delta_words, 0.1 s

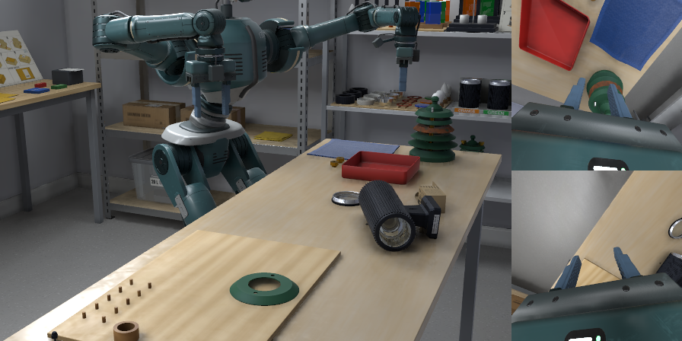R -108 307 1650, 0 100 0, 90 0 43, 60. L 451 324 2139, -1 100 -1, 19 2 98, 42. Base. Camera 1311, 0 27 96, 100 1 0

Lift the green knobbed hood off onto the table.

R right 0 L right 49 away 15 cw 5 tipright 1 B500500500
